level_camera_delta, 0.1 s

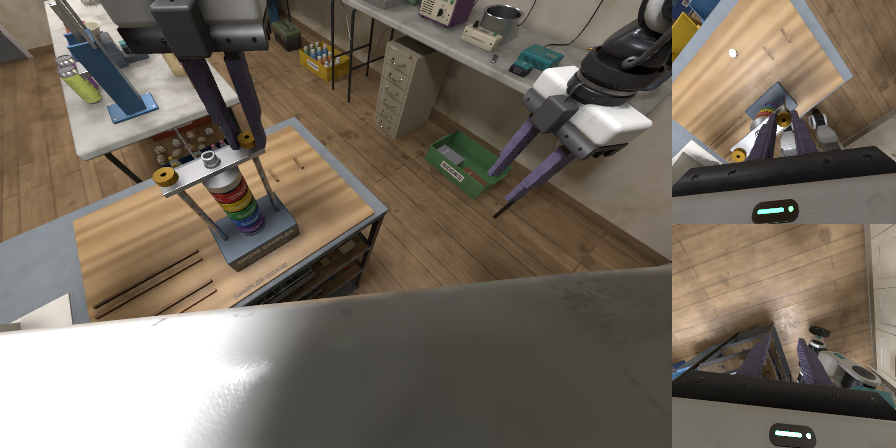R 317 323 275, 0 100 0, 18 0 -98, 50. L -131 224 274, 0 100 0, 100 0 6, 27. Base. Head -6 60. Camera 484, 0 87 50, 100 0 0

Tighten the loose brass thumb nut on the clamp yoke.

R500500500500500500500 L500500500500554500495 B500500500
